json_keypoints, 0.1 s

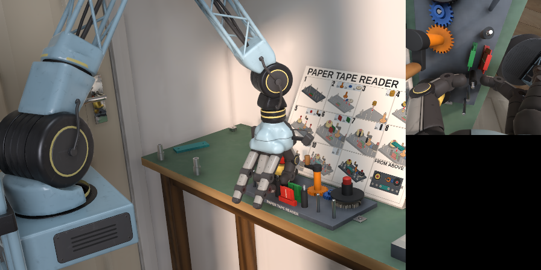R 608 59 35, -2 -2 -100, -94 -34 2, 26, tips 0 -26 157, 30 124 157, 0 23 160, -30 124 157. Base. Camera -125 -1006 621, 43 85 -32, 87 -48 -9
{"arm": {"points": [609.7, 61.4, 155.3, 629.5, 66.6, 34.8, 586.3, 50.7, 35.8], "thumb": [0.0, -25.9, 157.3], "index": [30.3, 124.1, 157.0], "middle": [0.0, 23.5, 159.9], "ring": [-30.3, 124.3, 156.9]}, "base": [0.0, 0.0, 0.000]}

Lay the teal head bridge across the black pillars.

{"arm": {"points": [609.1, 62.2, 158.1, 630.0, 67.8, 37.6, 584.5, 51.1, 38.7], "thumb": [0.0, -27.9, 157.3], "index": [30.3, 124.0, 156.6], "middle": [0.0, 25.5, 159.9], "ring": [-30.3, 124.8, 157.2]}, "base": [-0.1, 0.0, 0.000]}
